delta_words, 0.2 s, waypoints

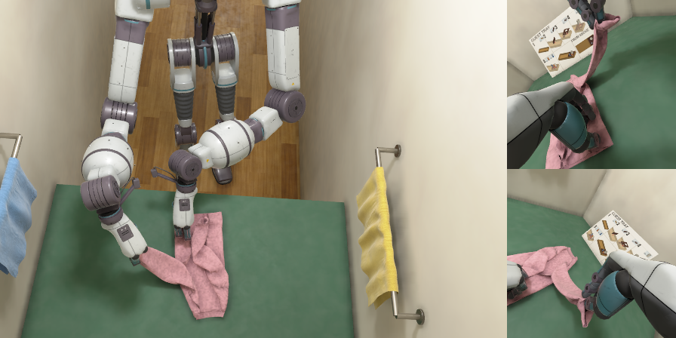R -197 1406 428, -3 100 -2, 55 0 -83, 0, tips 21 43 152, 35 56 153, 6 57 153. L -74 1561 574, 0 100 -1, -13 1 99, 30, tips 21 -33 154, 30 -83 154, 6 -83 155. Base. Camera 2385, 10 88 46, 99 -11 0

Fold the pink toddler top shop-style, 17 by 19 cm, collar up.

R left 15 down 11 away 5 tipnear 2 tipleft 2t503522493i493488494m500495497 L down 1 tipaway 0 open 1t500501500i500500500m500501500
